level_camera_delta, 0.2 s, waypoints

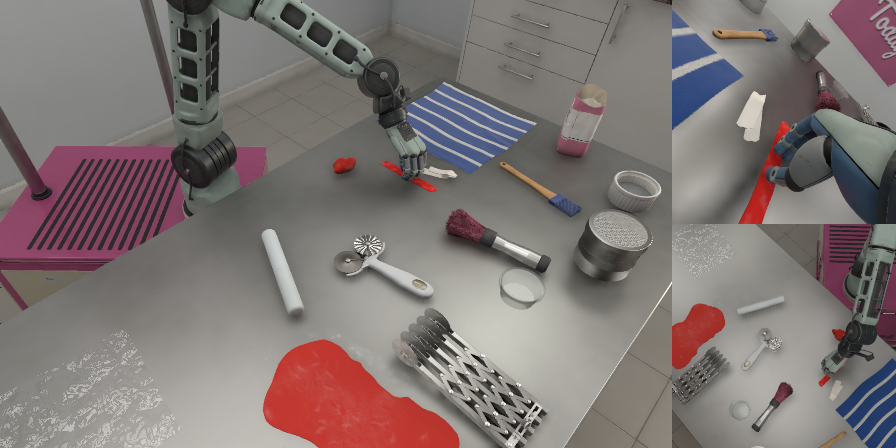R 167 678 858, 0 100 0, 66 0 -75, 16, tips 13 25 105, 18 54 105, 4 54 105, -11 54 102, -23 56 92. Camera 697, 0 71 71, 100 0 0

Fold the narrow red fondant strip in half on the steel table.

R500508501500500500501t500500500i500501500r500499499l500500500
